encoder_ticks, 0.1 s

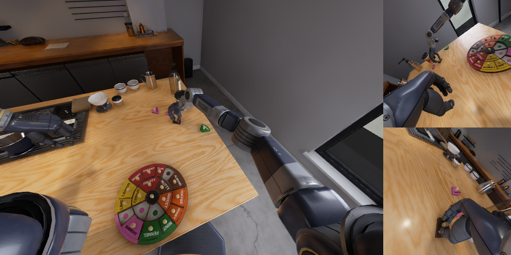R joints -11 74 -69 26 84 -51 -32, 649 117 975, 0 0 -100, 51 86 0, 15, tips 15 32 124, 23 61 126, 6 62 125, -10 40 66, -21 39 59. L joints 98 84 -70 84 117 -96 -65, 348 460 1152, 0 -1 -100, -54 84 0, 15, tips 15 -32 125, 24 -62 126, 6 -61 125, -9 -40 66, -21 -39 59. Torso joints 673. Base. Camera 111 5 1531, 65 2 -76, 3 -100 0
1927,2892,1259,2340,2999,1464,1680,15,15,32,124,23,61,126,6,62,125,-10,40,66,-21,39,59,3161,3007,1257,3005,3384,954,1305,15,15,-32,125,24,-62,126,6,-61,125,-9,-40,66,-21,-39,59,673,0,0,2048

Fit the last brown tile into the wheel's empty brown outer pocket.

1926,2892,1259,2340,2999,1464,1680,6,15,37,124,23,55,126,6,57,125,-10,40,65,-21,39,59,3161,3007,1257,3004,3384,954,1305,15,15,-32,125,24,-62,126,6,-61,125,-9,-40,66,-21,-39,60,673,0,0,2048
